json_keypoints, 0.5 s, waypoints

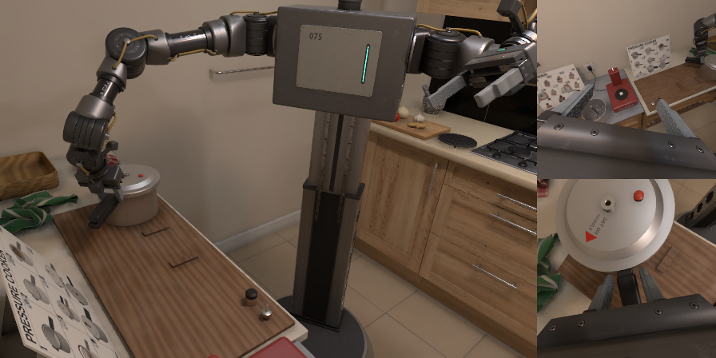R 427 -551 992, -45 -13 -88, -29 96 0, 44. L 520 280 1422, 59 -62 -51, -80 -52 -30, 110. Base. Camera 1240 214 1584, -84 -30 -45, -35 93 5
{"right": {"points": [481.5, -535.5, 1097.9, 436.6, -582.1, 991.9, 418.1, -520.8, 992.1]}, "left": {"points": [448.5, 354.8, 1483.1, 467.5, 246.7, 1402.0, 571.8, 313.9, 1441.1]}, "base": [0.0, 0.0, 0.000]}

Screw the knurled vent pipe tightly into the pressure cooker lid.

{"right": {"points": [487.2, -525.9, 1128.5, 447.0, -571.7, 1020.3, 427.7, -510.7, 1020.6]}, "left": {"points": [448.3, 354.8, 1483.3, 467.3, 246.8, 1402.2, 571.5, 313.9, 1441.4]}}
